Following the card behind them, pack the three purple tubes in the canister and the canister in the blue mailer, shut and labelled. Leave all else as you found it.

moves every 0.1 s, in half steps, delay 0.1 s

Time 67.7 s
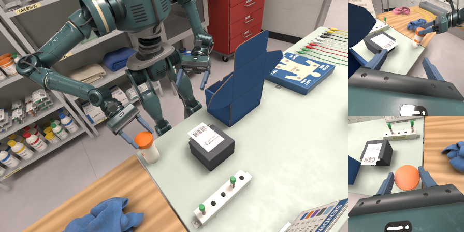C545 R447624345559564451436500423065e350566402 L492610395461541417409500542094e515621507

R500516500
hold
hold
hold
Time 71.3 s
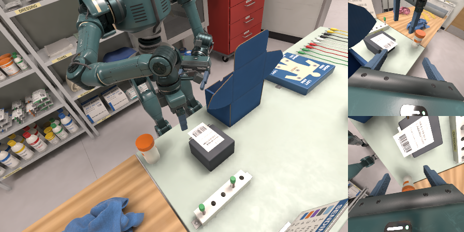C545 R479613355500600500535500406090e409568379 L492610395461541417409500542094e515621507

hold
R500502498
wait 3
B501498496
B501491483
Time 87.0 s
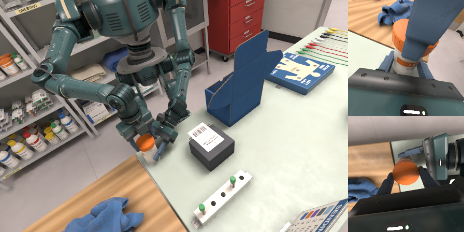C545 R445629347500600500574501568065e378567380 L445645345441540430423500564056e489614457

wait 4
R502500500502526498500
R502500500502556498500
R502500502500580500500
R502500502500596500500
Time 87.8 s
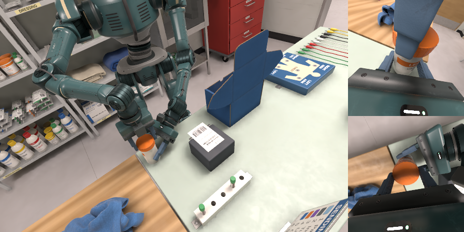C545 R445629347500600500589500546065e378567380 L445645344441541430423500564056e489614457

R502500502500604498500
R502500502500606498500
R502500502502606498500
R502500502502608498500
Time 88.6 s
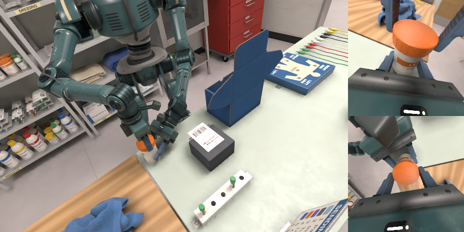C545 R445629347499600500539500408065e379573382 L445645345441541430423500564056e489614457

R502500500500606498500
R502500500500606498500
R504500501500606498500
R504500501500604498500
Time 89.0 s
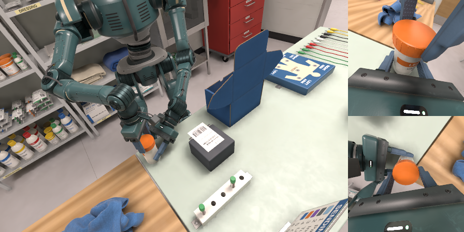C545 R445629347499600500472500404065e379574383 L445645344441541430423500564056e489614457

R502500500500606498500e505520509
R502500500500606498500
R502500500500606498500
R504500501500606498500
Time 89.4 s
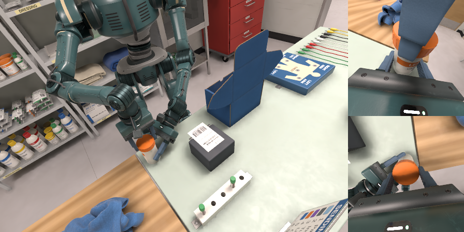C545 R445630347499600500408499461065e380579384 L445645344441541430423500564056e489613456

R502500500500606498500
R502500500500606498500
R502500500500604498500
R502500500500604498500
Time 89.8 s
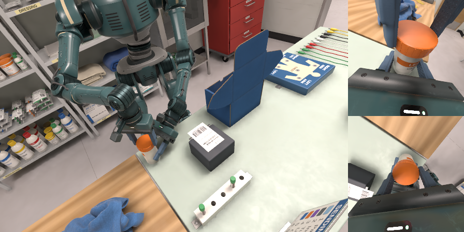C545 R445630347499600500407499537065e381582386 L445645344441541430423500564056e489613456

R502500498500606498500e511522511
R502500498500606498500
R502500500500606498500
R502500500500604498500
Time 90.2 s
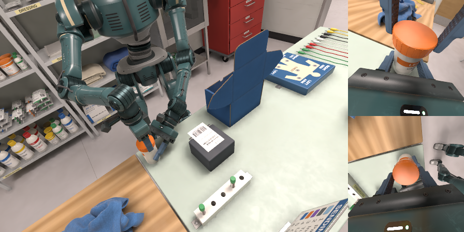C545 R445630347499600500452499588065e383585388 L445645344441541430423500564056e489614456

R502500500500592498500
R502500500500576498500
R502500500500544498500
R502500500500516500500
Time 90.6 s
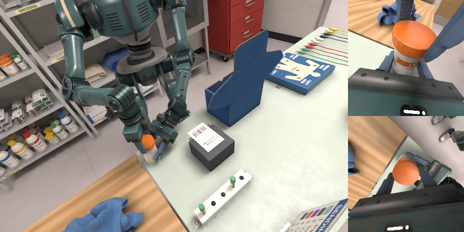C545 R445630347500600500512500599065e385588390 L445645344441541430424500564056e489614457

hold
hold
R502500500500498498512
hold
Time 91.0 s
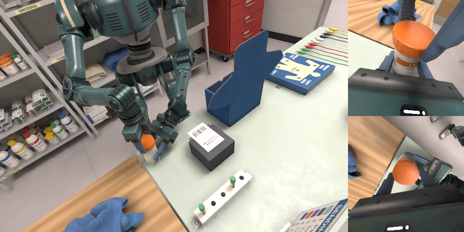C545 R445630347499600500515500599065e386589390 L445645344441541430423500564056e489614457

hold
hold
R498500500498496500500
R498500500498474500500
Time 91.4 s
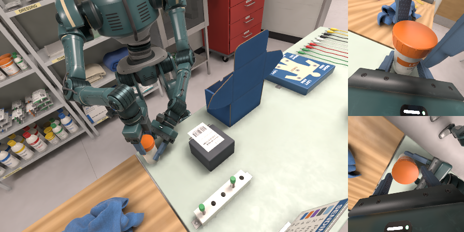C545 R445630347500600500514500599077e385589390 L445645344441541430424500564056e489614456

R500500500500446500500
R500500498500420502500
R500500500500404502500e493486491
R500500500500398500500
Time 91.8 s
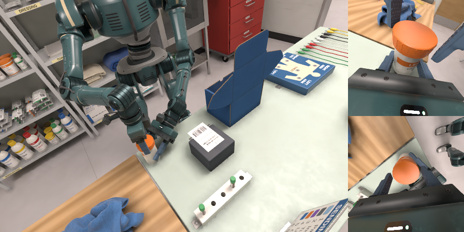C545 R445630347500600500461500592077e384586388 L445645344441541430424500564056e489614456

R500498500500396500500
R498500500500394500500
R500500500500392500500
R500500500500394500500
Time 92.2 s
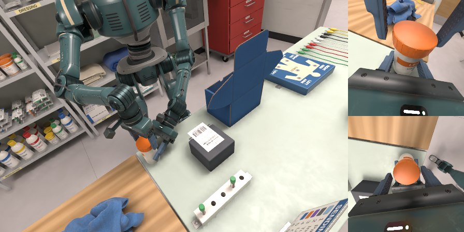C545 R445630347500600500411500546077e382583387 L445645344441541430424500564056e489614456

R500500500500394500500
R500500500500394500500
R500500500498396500500
R500500500500394500500e497490496
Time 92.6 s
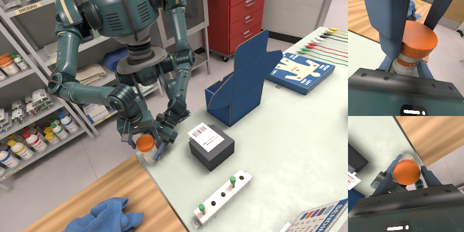C545 R445630347500600500408500461077e380578384 L445645344441541430424500564056e489614456

R500500500500394500500
R502500500500394500500
R500500500500394500500
R500500500500394500500
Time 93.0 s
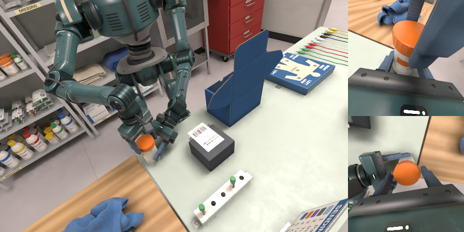C545 R445630347500600500453500412077e380576383 L445645344441541430424500564056e489614456

R500500500500394500500
R500500500500394500500
R500500500500394500500
R500500500500394500500
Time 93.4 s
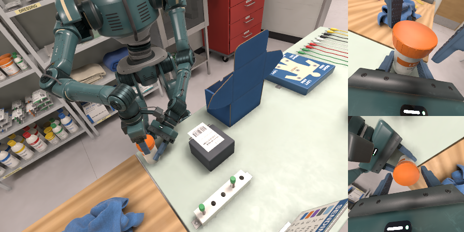C545 R445630347500600500530500405077e379573382 L445645344441541430424500564056e489614456

R500500500500394500500
R500500500500394500500
R500500502500394500500
R500498500500394500500
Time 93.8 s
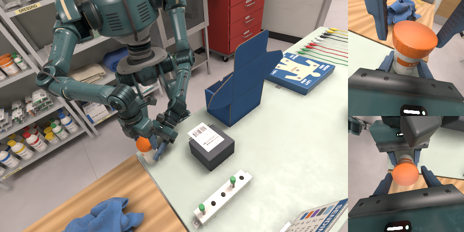C545 R445630347500600500593500462077e378570381 L445645344441541430424500564056e489614456

R500500500500392500500e500494498
R500500500500394500500
R500500500500396500500
R500500500500408500500
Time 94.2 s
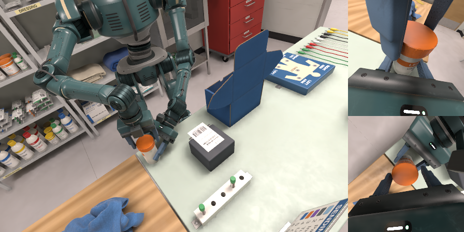C545 R445630347500600500595500530077e378568380 L445645344441541430424500564056e489614456

R498500500500424500500
R500500500500456500500
R500500500500484500500
hold
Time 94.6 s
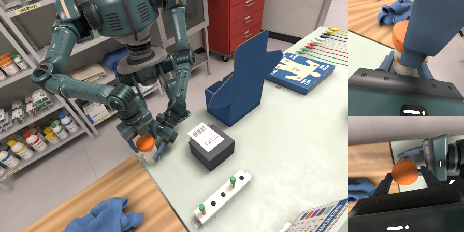C545 R445630347500600500572500569077e378567380 L445645344441541430424500564056e489614456

R500500500500500500460
R500500500500500500460
R500500500500500500460
R502500500500500500460
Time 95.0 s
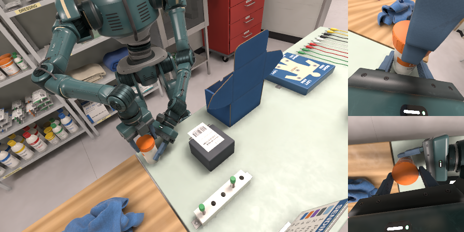C545 R445630347500600500572500569064e378567380 L445645344441541430423500564056e489614457

R502500502500500500490
R502500502500500500490
R502500502500500500490
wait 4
R502500500500524498500
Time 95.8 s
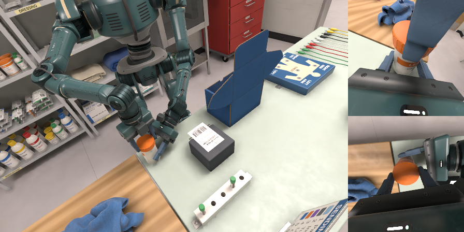C545 R445630347500600500572501569064e378567380 L445645345441541430423500564056e489614457

R502500500500552498500
R502500500500576500500
R502500500500592500500
R502500500500598498500
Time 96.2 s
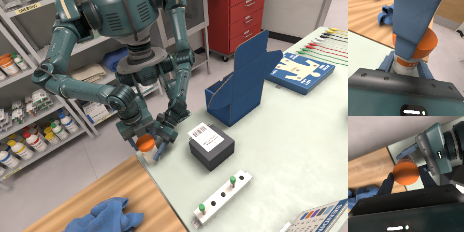C545 R445630347499600500594501534064e378568380 L445645344441541430423500564056e489614457

R502500502500600498500
R502500502500600498500e499518506
R502500500502600498500
R502500500502600498500
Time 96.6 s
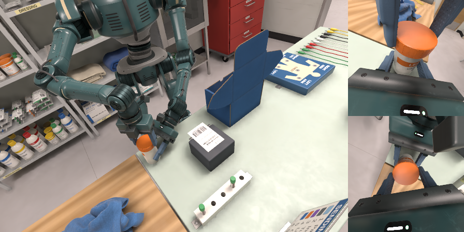C545 R445630347500600500592500461064e378571381 L445645345441541430424500564056e489614457

R502500500500600498500
R504500502500600500500
R504500502500600498500
R504500501500600498500
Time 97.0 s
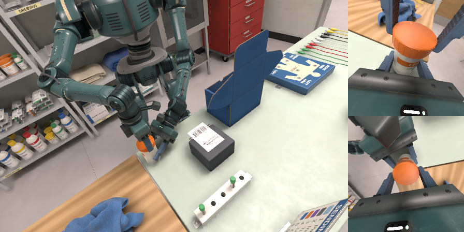C545 R445630347499600500542500409064e379573382 L445645344441541430423500564056e489614457

R502500500502598498500
R502500500500600498500
R502500500500598498500
R502500500500586498500
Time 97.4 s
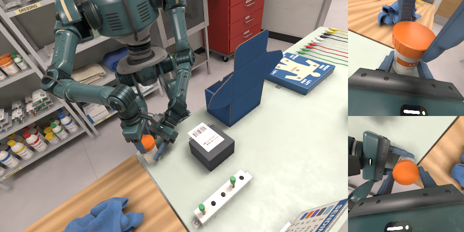C545 R445630347499600500479500402064e379574383 L445645344441541430423500564056e489614457

R502500500500578498500
R504500501500576498500e505518507
R504500501500576498500
R502500500500570498500
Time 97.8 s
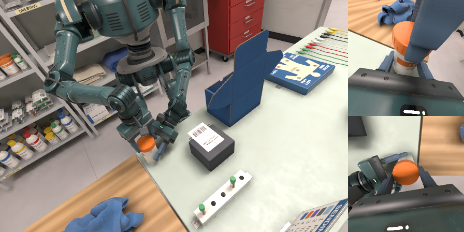C545 R445630347499600500427499432064e380577384 L445645344441541430424500564056e489614456

R502500500500560498500
R502500500500550498500
R504500501500540498500
R502500498500528498500
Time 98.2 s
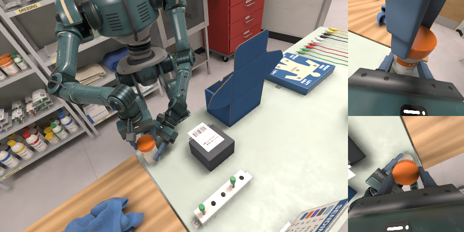C545 R445630348499600500405499468064e380579384 L445645345440541432425500566057e490613456

hold
hold
hold
R501500496498504498500
R501500496498500498500 L500500500498494500527
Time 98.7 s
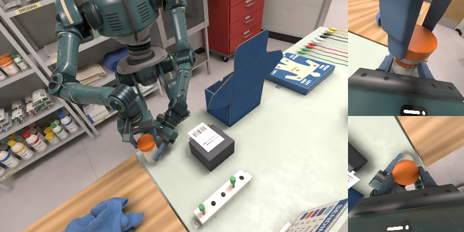C545 R445630348500600501403500478064e381580385 L445645344440541432425500566057e490613456

hold
hold
hold
hold
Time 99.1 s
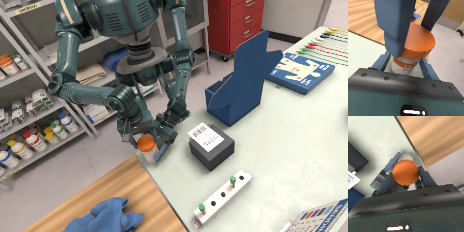C545 R445630347501600500402501478064e380580385 L445645345441541430424500565081e489614456

hold
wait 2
R496480499500500502500 L519490523e525510523
R490460501 L540478548500500500462e542520550
R473452503 L554470564499500496500e546524566
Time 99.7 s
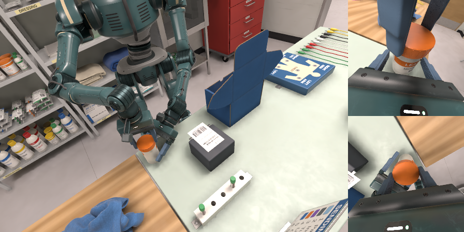C545 R445629347500600500403500478064e380579384 L446644346442541430423500564084e491615458

R451458504 L558464568496502487500
R425468500 L557456570488506470500
R409476502 L557446570482510455500
R401480503 L550438565476518453500
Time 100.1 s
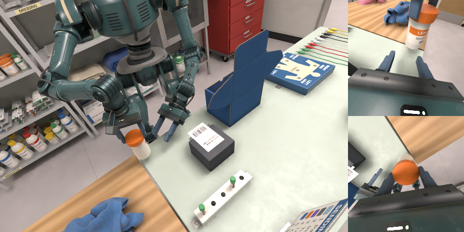C545 R432620348500600500403500478064e365576385 L460634362447545428426517565048e505619477

R401480503500502500500 L541434558474524454500
R399480503 L536432551471530456500
R403482504 L531434544471534460500
R417486505 L528436536470536464500
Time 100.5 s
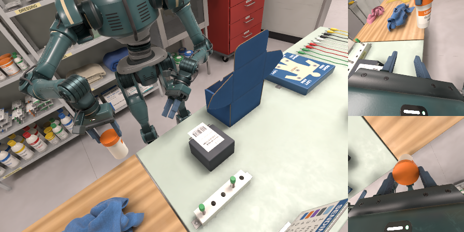C545 R411615348500600499402500479064e347573390 L468620375450549428450551570046e520615483

R433490503502498500500 L526438532470538468500
R461494503 L525444527470540470500
L525448525467542472500
L525452523467542474500
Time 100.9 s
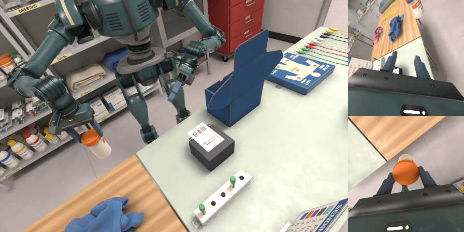C545 R399614349500600500403500478064e339571393 L474607382442547433485575565046e536605484

L527454522467542476500
L526456519465540475500
L526460519465540477500
L526462519465542477500
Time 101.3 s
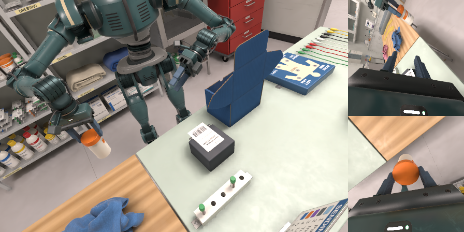C545 R399614349500600500403500478064e340571393 L478599386433544440515587547046e543598485

L526464517463542477500
L524466517463540477500
R500500500 L526468517461538477500
L528470518461538477500
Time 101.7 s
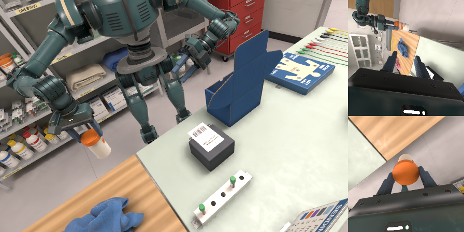C545 R399614349500600500403500478064e340571393 L484591390424542450540590515046e548593485

L526472516461538477500
L526472514461538475500
L528472514461536475500
L530472514459536476500
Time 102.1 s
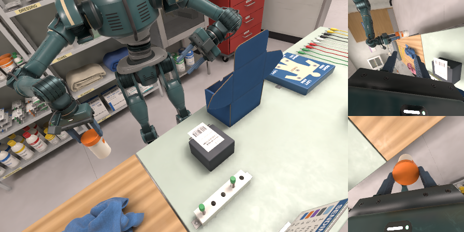C545 R399614349500600500403500478064e340571393 L490584394419544462556578471046e550589482

L531474512459536476500
L533472510459534475500
L537472509459534475500
L539472509459534473500
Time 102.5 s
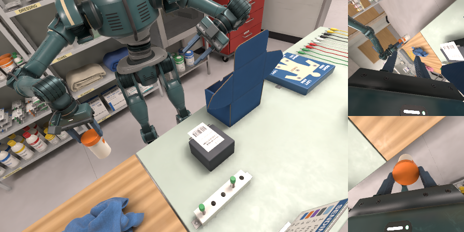C545 R399614349500600500403500478064e340571393 L497578397419549469556553436046e552586479

L543472508459532473500
L550470506459532473500
L552470503461530473500
L548474500467526476500
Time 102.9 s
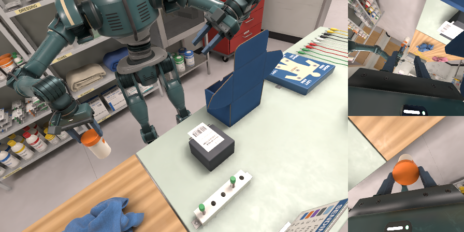C545 R399614349500600500403500478064e340571393 L506573398422556472547524415046e553582477

L540480501474520481500
L524488501485510488500
hold
L500500500
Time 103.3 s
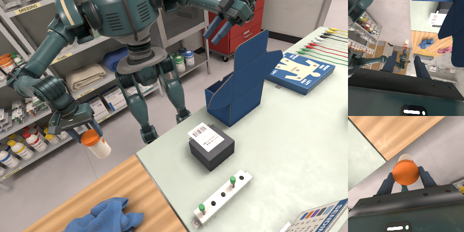C545 R399614349500600500403500478064e340571393 L514568399426562472535500406046e555578475

L498500500500500500500
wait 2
L500500500 B500501501
hold
B500502502
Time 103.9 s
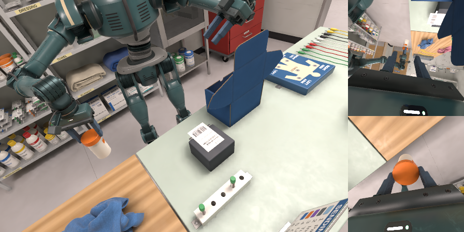C545 R400614349500600500403500478064e340571393 L514568399427562472536500407046e555578475

B500502502
B499503502
B499503503
B499503503
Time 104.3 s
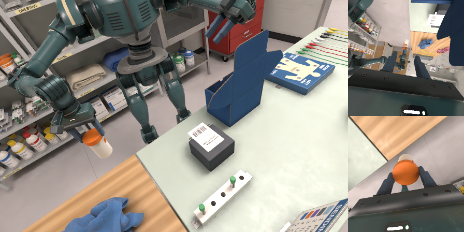C545 R401614349500600500403500477064e341571393 L516568400427562472536500407046e556578476

B500503504
B500504504
B500505504
B499505504
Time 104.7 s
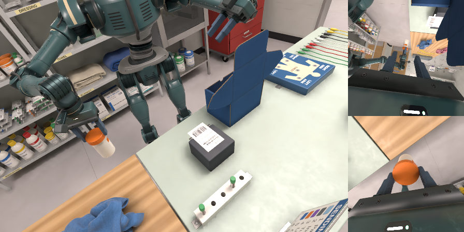C545 R404614350500600500403500476064e344571393 L518568401427562471537500407046e557578478

B499505505
B499505505
B499505505
B499505505
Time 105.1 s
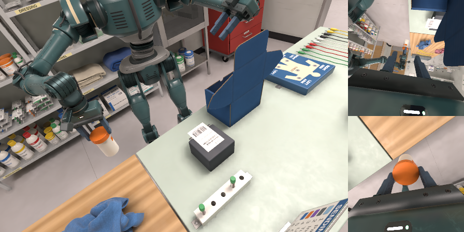C545 R408614351500600500403500475064e347571393 L521568404427562470538500408046e559578481

B500505505
B500505505
B499505506
B499506506
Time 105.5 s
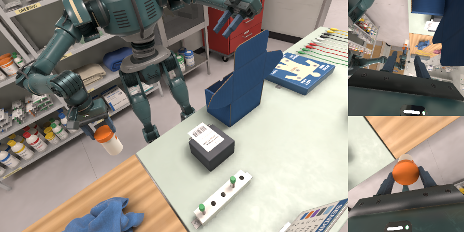C545 R412614351500600500404500473064e350571392 L524568406428562469540500408046e561578484

B499506505
B499505505
B499504505
B500505504
